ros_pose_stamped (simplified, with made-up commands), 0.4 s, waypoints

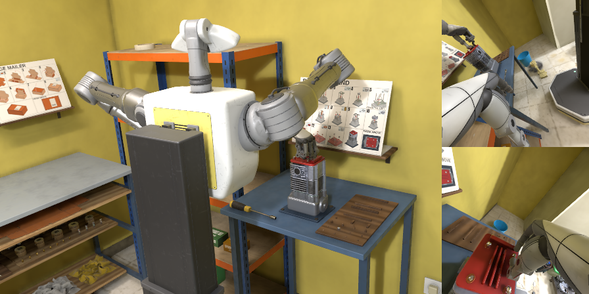R 551 -64 241, 3 -10 -99, -18 -98 10, 6, tips 17 35 122, 18 67 123, 7 46 80, -11 44 71. L 311 360 116, 0 0 -100, -30 95 0, 74, tips 9 10 133, 16 -112 134, 6 -47 81, -11 -43 72. Base. Camera -827 -788 817, 73 61 -31, 62 -78 -8
right_pose: {position: {x: 0.5513, y: -0.0641, z: 0.2409}, orientation: {x: 0.994, y: -0.091, z: 0.019, w: 0.050}}
right_gripper: {position: 0.0056}
right_thumb: {thumb_x: 0.0171, thumb_y: 0.0350, thumb_z: 0.1224}
right_index: {index_x: 0.0183, index_y: 0.0671, index_z: 0.1233}
right_middle: {middle_x: 0.0071, middle_y: 0.0465, middle_z: 0.0804}
right_ring: {ring_x: -0.0107, ring_y: 0.0436, ring_z: 0.0710}
left_pose: {position: {x: 0.3111, y: 0.3602, z: 0.1164}, orientation: {x: -0.152, y: 0.988, z: 0.002, w: 0.000}}
left_gripper: {position: 0.0736}
left_thumb: {thumb_x: 0.0087, thumb_y: 0.0102, thumb_z: 0.1330}
left_index: {index_x: 0.0164, index_y: -0.1125, index_z: 0.1342}
left_middle: {middle_x: 0.0062, middle_y: -0.0468, middle_z: 0.0807}
left_ring: {ring_x: -0.0107, ring_y: -0.0434, ring_z: 0.0719}
base: {forward: 0.0000, left: 0.0000, turn_left: 0.000}

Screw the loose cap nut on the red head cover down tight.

right_pose: {position: {x: 0.5516, y: -0.0654, z: 0.2417}, orientation: {x: 0.943, y: 0.328, z: -0.001, w: 0.057}}
right_gripper: {position: 0.0059}
right_thumb: {thumb_x: 0.0168, thumb_y: 0.0345, thumb_z: 0.1224}
right_index: {index_x: 0.0181, index_y: 0.0673, index_z: 0.1232}
right_middle: {middle_x: 0.0071, middle_y: 0.0466, middle_z: 0.0806}
right_ring: {ring_x: -0.0107, ring_y: 0.0436, ring_z: 0.0711}
left_pose: {position: {x: 0.3113, y: 0.3599, z: 0.1164}, orientation: {x: -0.152, y: 0.988, z: 0.002, w: 0.001}}
left_gripper: {position: 0.0739}
left_thumb: {thumb_x: 0.0088, thumb_y: 0.0104, thumb_z: 0.1333}
left_index: {index_x: 0.0166, index_y: -0.1126, index_z: 0.1342}
left_ring: {ring_x: -0.0107, ring_y: -0.0434, ring_z: 0.0718}
